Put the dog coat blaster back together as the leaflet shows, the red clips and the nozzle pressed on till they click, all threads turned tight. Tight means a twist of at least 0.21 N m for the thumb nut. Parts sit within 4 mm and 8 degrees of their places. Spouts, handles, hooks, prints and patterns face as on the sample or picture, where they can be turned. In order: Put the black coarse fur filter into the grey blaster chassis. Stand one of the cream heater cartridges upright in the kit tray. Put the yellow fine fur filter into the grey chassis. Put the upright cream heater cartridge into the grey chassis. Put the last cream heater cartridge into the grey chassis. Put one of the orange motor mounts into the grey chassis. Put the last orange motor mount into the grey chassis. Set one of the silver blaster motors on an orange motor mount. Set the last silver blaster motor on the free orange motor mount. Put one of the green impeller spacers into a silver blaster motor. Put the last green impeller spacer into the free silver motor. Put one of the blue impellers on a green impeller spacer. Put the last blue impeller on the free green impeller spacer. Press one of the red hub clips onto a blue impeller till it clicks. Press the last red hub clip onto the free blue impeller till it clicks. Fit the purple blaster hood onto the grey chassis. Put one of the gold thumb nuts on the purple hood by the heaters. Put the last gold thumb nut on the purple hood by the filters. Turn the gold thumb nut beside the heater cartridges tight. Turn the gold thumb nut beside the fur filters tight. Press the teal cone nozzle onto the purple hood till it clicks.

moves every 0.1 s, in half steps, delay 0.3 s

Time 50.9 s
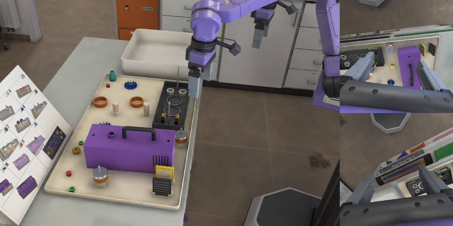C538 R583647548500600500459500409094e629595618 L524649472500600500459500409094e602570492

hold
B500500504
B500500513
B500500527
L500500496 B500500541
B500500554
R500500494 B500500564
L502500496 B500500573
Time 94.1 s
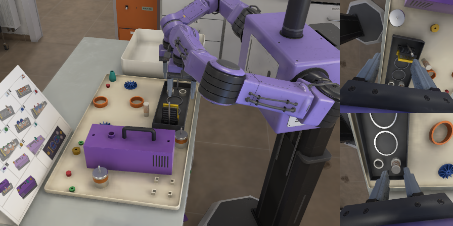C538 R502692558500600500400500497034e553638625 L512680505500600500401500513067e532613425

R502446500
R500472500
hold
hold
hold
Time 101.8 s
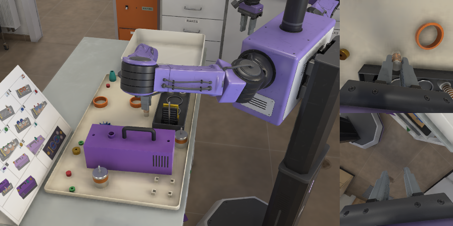C538 R584670614500600500434500575034e666634620 L480708524500600500522500598021e482623446

L500470500
L508440508
L522418518
L545410539
L567420559500500500500
L587446576
L598470588
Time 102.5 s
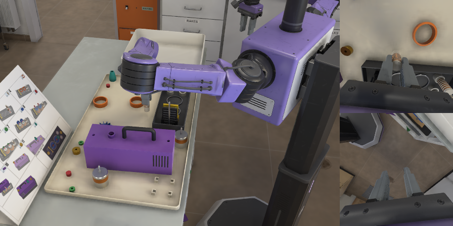C538 R584670614500600500434500575034e666634620 L482698526500600500522500598021e483618446

L604490592
L604498592
L598500586
L587500576
L563502555
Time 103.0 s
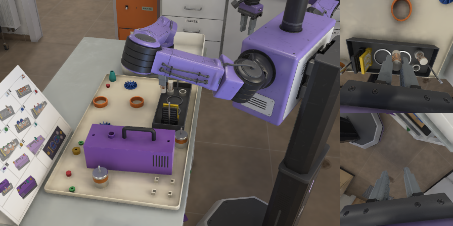C538 R584670614500600500434500575034e666634620 L500689542499600499522501598021e483613466

L541508537
L520524518
L508540506
L500544500
L498538500
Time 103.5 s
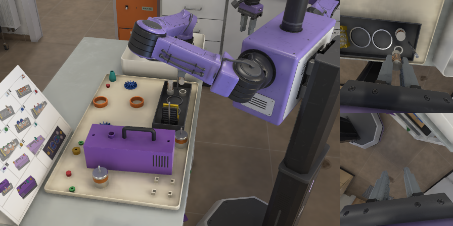C538 R584670614500600500434500575034e666634620 L515690555500600499522501598021e485614480

L498522500
L500510500
hold
hold
hold
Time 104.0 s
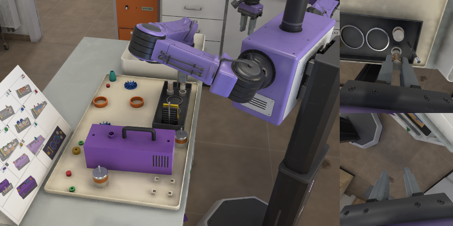C538 R584670614500600500434500575034e666634620 L515697556500600500522500598021e485618482

L500506500
L500514502
L500520502
L500522500
L502524500
L502526498
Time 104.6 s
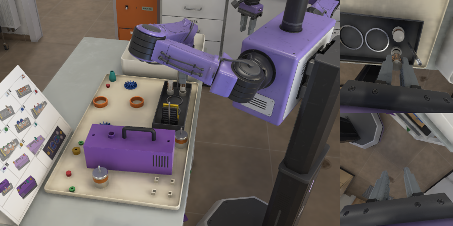C538 R584670614500600500434500575034e666634620 L515698556500600500522500598021e485618482

L500526500
L500528500
L500532500
L500532500
L500526500
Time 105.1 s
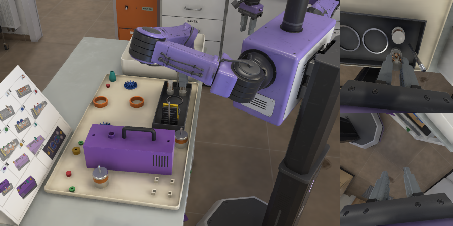C538 R584669614500600500434500575034e666634620 L516703556500600500522500598021e485621483

hold
hold
hold
L500516500
L500510500
L500504500
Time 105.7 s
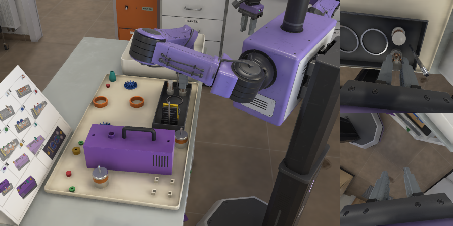C538 R584669614500600500434500575034e666634620 L516704556499600500522500598021e485621484

L500500500
hold
L500500500500500500513
hold
hold
hold
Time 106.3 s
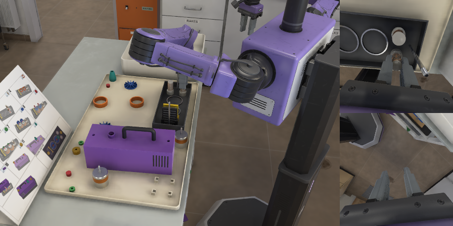C538 R584670614500600500434500575034e666634620 L516704556500600500522500598021e484621483

L500496500
L500486500
L500470500
L500442500
L500416500
L500404500
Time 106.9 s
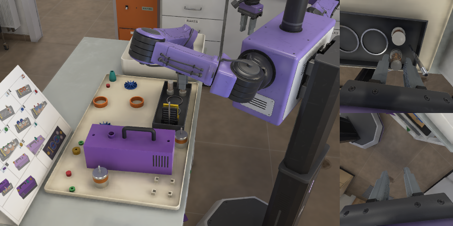C538 R584670614500600500434500575034e666634620 L516703556500600500522500598034e485620483

L498408500
L494434498
L482458496
L458482493500502500500
L430494489500504500537
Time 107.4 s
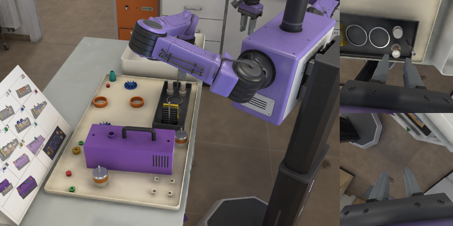C538 R584670614500600500434500575034e666634620 L515686556500600500522500598034e486612480

L400500482500506500500
L380502478500508500500
L366500476500508500500
L362500475500508500500
L362500475500508500500
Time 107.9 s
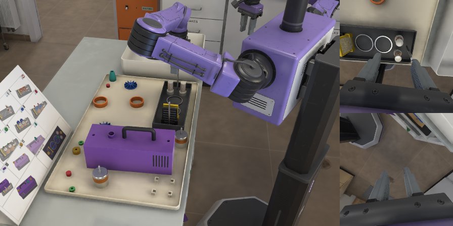C538 R584670614500600500434500575034e666634620 L503682554500600500524500597071e484611473

L362502475500508500500
L362508475500508502500
L364516475500508502500
L370536478500508502500
L378558480500508502500
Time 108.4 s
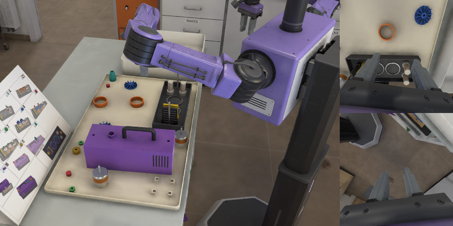C538 R584670614500600500434500575034e666634620 L478682549501600500530500596071e483613467

L386578482500506502500
L394590482500506502500
L402594482500506502500
L410592484500506502500
L430574489
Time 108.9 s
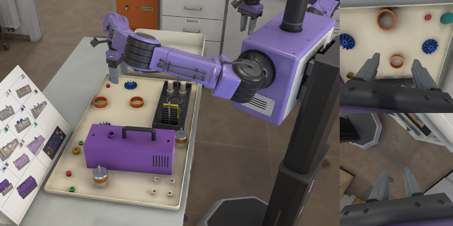C538 R584670614500600500434500575034e666634620 L448692544500600500535500594071e481621470

L454552493
L476526500500502502500
hold
hold
L502500500
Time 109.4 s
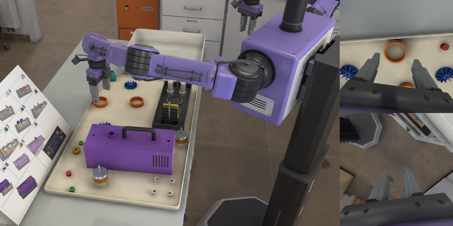C538 R584670614500600500434500575034e666634620 L432708541500600500538500593071e482631477

hold
hold
L502514500
L502526498
L502540498
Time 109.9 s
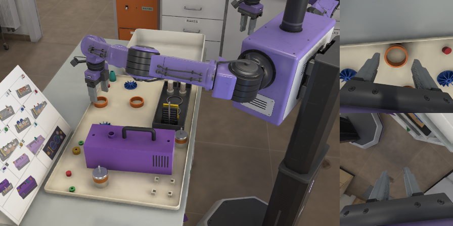C538 R584670614500600500434500575034e666634620 L432709541500600500539500592071e482631477

L500540500
L502530500
hold
hold
L500500500
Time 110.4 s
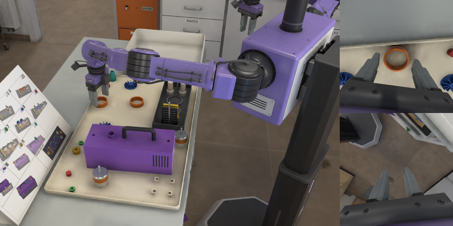C538 R584670614500600500434500575034e666634620 L432715541500600500539500592071e482635478

hold
L498500500500500500481
L500500500
hold
hold
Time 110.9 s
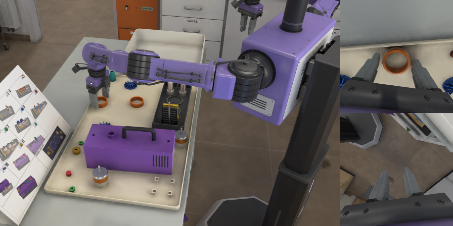C538 R584670614500600500434500575034e666634620 L432716541500600500539500592070e482635478

L500492500
L500480500
L504454498
L514424496500504500500
L534406491500512500500
L564408485500522498500
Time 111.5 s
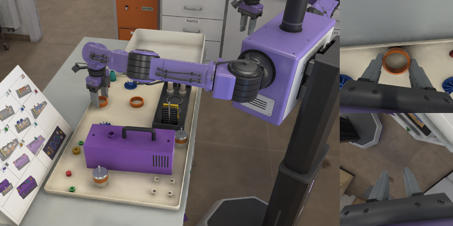C538 R584670614500600500434500575034e666634620 L432714541500600500539500592057e482634478

L594430478500532498500
L618458474500540498500
L635482470500546498500
L643494469498548498500
L645500469498550498500
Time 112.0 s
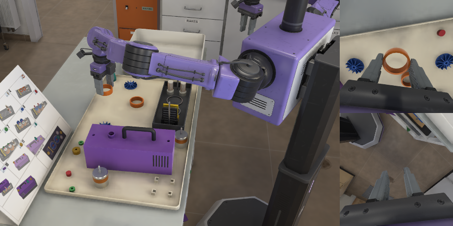C538 R584670614500600500434500575034e666634620 L441699539499600500548500588057e481623468

L645500469498550498500
L645502469498550498500
L645500469500550498500
L641506469500548498500e504500476
L633512470500546498500e502504488
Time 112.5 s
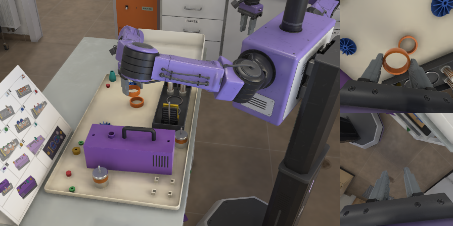C538 R584670614500600500434500575034e666634620 L472696533499600500577501564057e482617452

L614530476498540498500
L586552482498530498500
L556562489500518498500
L528554495500510498500
L510534496
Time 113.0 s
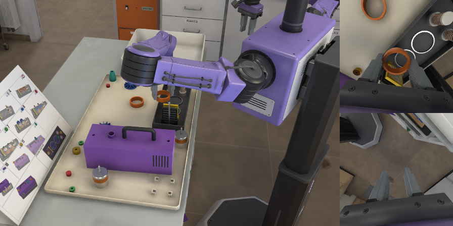C538 R584670614500600500434500575034e666634620 L500699527499600500593501536057e482617450

L502516498
L500506498
hold
hold
L500510502
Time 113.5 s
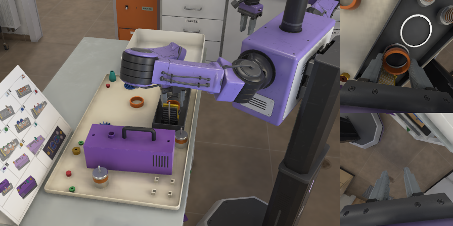C538 R584670614500600500434500575034e666634620 L505707526500600500596500530057e481620452

L500518502
L500528502
L500528502
L500520500
hold
